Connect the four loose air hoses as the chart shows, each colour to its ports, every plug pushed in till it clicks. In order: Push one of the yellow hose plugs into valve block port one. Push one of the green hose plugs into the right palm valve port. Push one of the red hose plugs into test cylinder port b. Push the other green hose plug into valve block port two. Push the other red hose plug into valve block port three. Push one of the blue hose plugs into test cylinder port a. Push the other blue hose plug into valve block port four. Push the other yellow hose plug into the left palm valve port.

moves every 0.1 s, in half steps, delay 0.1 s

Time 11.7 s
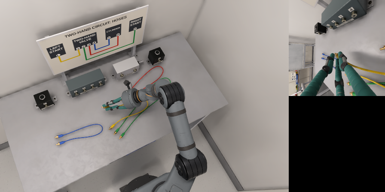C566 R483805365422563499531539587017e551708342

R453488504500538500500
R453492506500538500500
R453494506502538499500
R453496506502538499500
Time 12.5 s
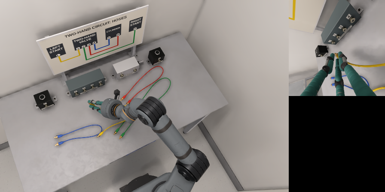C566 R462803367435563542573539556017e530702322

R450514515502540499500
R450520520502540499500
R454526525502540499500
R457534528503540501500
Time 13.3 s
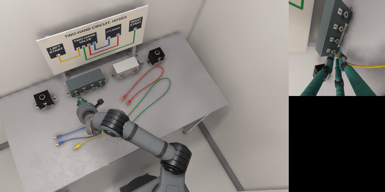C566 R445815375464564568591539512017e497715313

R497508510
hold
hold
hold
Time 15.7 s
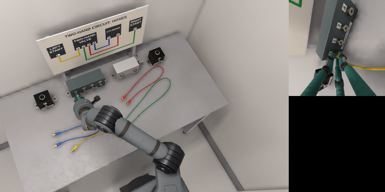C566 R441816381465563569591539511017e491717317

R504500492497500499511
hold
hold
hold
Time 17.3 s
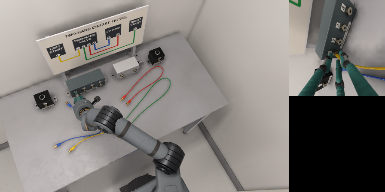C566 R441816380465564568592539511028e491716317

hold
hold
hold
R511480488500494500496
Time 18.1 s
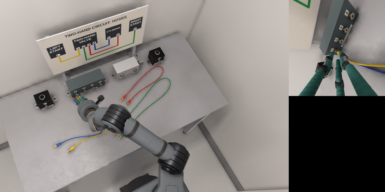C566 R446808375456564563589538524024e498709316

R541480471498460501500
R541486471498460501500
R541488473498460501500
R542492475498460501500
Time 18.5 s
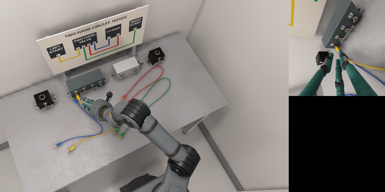C566 R456804369440564548579538548024e515703319

R543496477499462503500
R541498477499460503500
R541498479498460501500
R541498479498460501500
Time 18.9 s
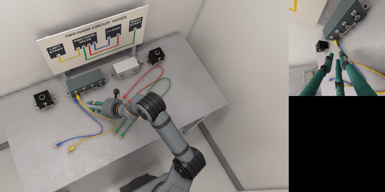C566 R463802364429563532564538567024e529701326

R541500479498460501500
R540502482498460501500
R540502482498460501500
R540504482498462501500
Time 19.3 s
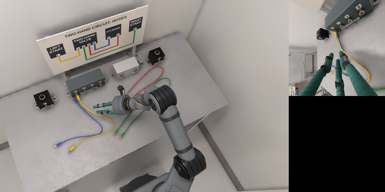C566 R473802360423563508539538584024e540701334

R542504481498462501500
R541502479498460501500
R541504479500460500500
R540506482500462500500
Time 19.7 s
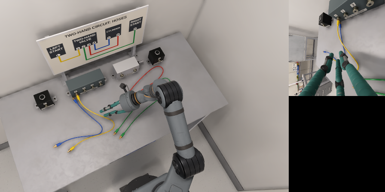C566 R482803355424563484513539591024e548704341

R540508480498462501500
R541510479498462501500
R541514477500462500500
R540518475500462500500
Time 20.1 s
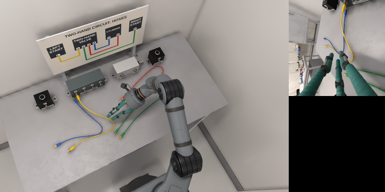C566 R492805351431562463486539591024e551709346

R539522474500464500500
R535532473500464500500
R528538471500464500500
R517542475500468500500
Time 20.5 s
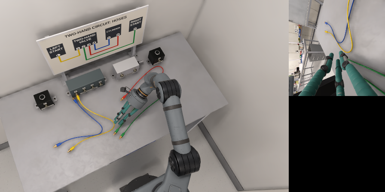C566 R499810346443562447464539585024e550717350

R508542480500474500500
R501534485500486500500
R497524491
hold
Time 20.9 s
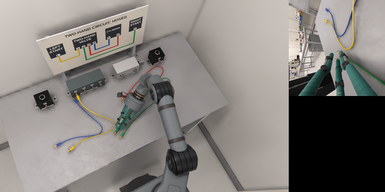C566 R501819341454562437448539576024e546727352

R500502500502500499500
hold
hold
R492506488
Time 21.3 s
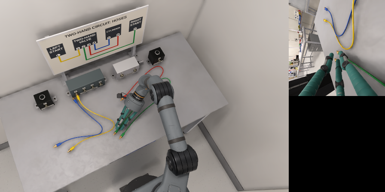C566 R501820341454562437449539576024e545728352

R485512480
R485518480
R489522487
R495522493500502500500
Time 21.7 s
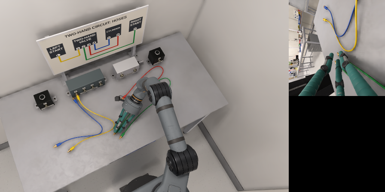C566 R498823337454562437449539576024e543728352

R499516498
R500508500
hold
hold
R500502500500500500476
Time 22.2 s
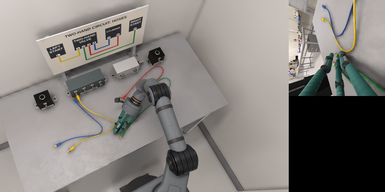C566 R498826336453562437449539577024e543731352

hold
R499502498
hold
hold
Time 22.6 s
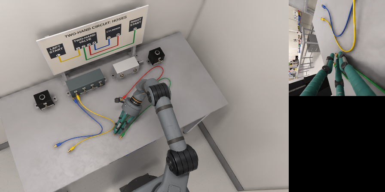C566 R498826336453562437449539577018e543731352

hold
hold
hold
R505474507500502500500
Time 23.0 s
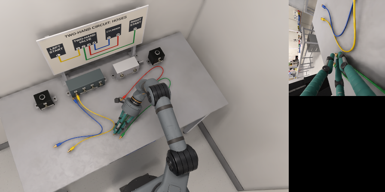C566 R498826336453562437449539577017e543731352

R510446516500508500500
R521430531502520499500
R534426543500530500500
R544436554498534501500
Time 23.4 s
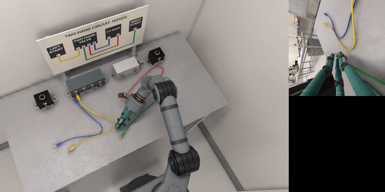C566 R501814341447564444458538583017e548721351

R548452564498536501500
R548468566498536501500
R548480566498538501500
R548488566500538500500
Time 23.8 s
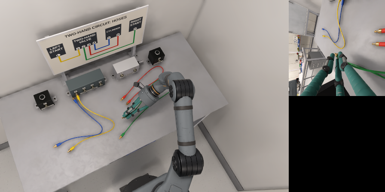C566 R512804355433563460482539590017e563712349

R550494563500538500500
R547498562500538500500
R545500561502538499500
R544498559502538499500
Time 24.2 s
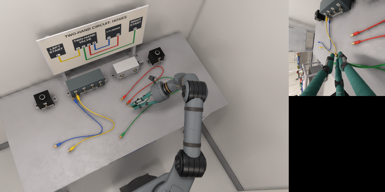C566 R523803369424563481509539592017e576711347

R545498556499538498500
R546498558499538498500
R544500559500538500500
R544500559502538499500
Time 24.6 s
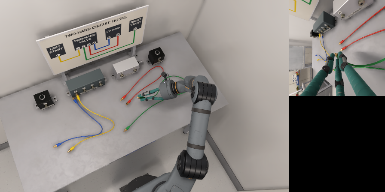C566 R532803380422563500532539586017e585709345

R544500559502538499500
R544498559500538500500
R544498559499538498500
R545498561499538498500
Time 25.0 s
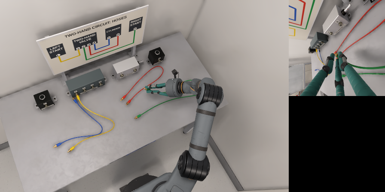C566 R543802394426563525558539571017e590708343

R546500560500538500500
R548500564502538499500
R548500566501538497500
R547504568499538498500e501506497
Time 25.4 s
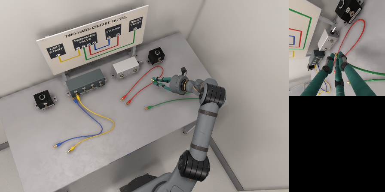C566 R553802406435563543574539555017e593707342

R544508571500538500500
R544514578502538499500
R539524582501538497500
R524534576501534497500
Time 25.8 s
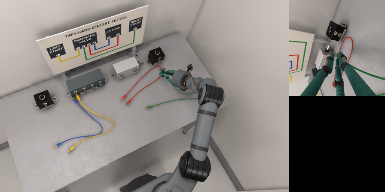C566 R564804424452563561587539528017e592711343

R515540567501528497500
R504538554502518499500
R497534539500510500500
R492528526
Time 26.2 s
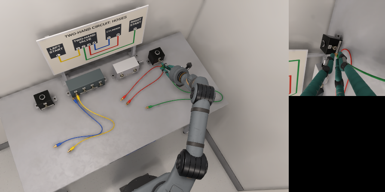C566 R567813437463563568591539513017e588720349

R493520517
hold
R499502503502502499500
hold
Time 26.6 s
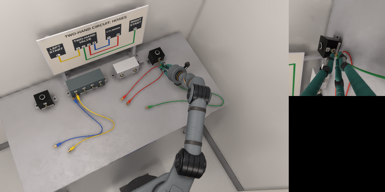C566 R566816440464563568591539512017e586726351

hold
R501498508
R504496518497500499500
R502498516
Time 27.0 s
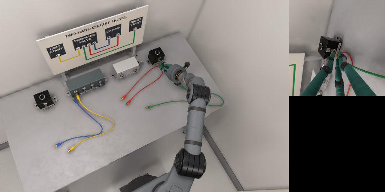C566 R566816442465563569591539511017e586726351

R498500511500502500500
R493498511
R491498512
R486498515503500501500
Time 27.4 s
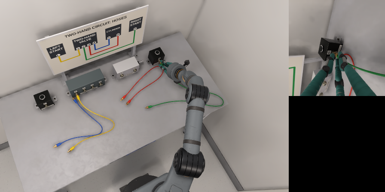C566 R566816444465564569592539510017e585728352

R482496521504498501500
R476496523
R471494527505498502500
R469494528507498502500
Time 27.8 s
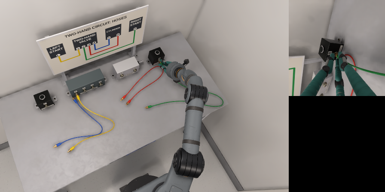C566 R566816445466564568592538510017e583729352

hold
R484498514
R494498506503498501500
R500500500
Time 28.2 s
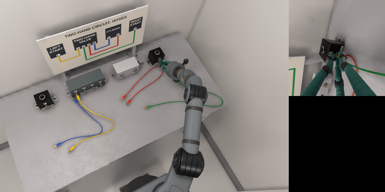C566 R565816446466564569592538510017e583729352

R504500494500500500500
R504500494
hold
hold
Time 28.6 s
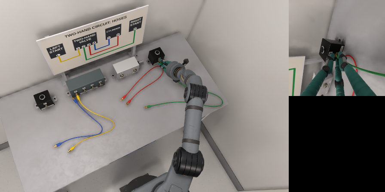C566 R565816446466564569592538510017e583728352

hold
hold
R504500494498500501511
hold
